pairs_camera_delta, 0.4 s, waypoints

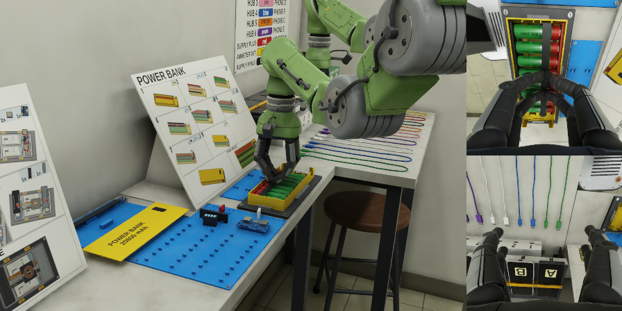R 226 -150 1360, -3 95 31, -32 29 -90, 126, tips 18 -74 147, 18 74 147, -18 74 147, -18 -75 146. L 95 44 1083, -3 95 31, -91 -16 38, 0, tips 18 5 147, 18 -6 146, -18 -5 146, -18 7 146. Base. Camera 420, 3 -95 -31

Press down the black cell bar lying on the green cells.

R: position x=+1 y=-1 z=-2 rotation rx=+0.1 ry=+0.0 rz=+0.0 thumb thumb_x=+0 thumb_y=+0 thumb_z=+0 index index_x=+0 index_y=+0 index_z=+0 middle middle_x=+0 middle_y=+0 middle_z=+0 ring ring_x=+0 ring_y=+0 ring_z=+0 | L: position x=+0 y=+19 z=+2 rotation rx=-0.3 ry=-0.1 rz=+0.0 thumb thumb_x=+0 thumb_y=-9 thumb_z=-4 index index_x=+0 index_y=+13 index_z=-6 middle middle_x=+0 middle_y=+13 middle_z=-5 ring ring_x=+0 ring_y=-12 ring_z=-5
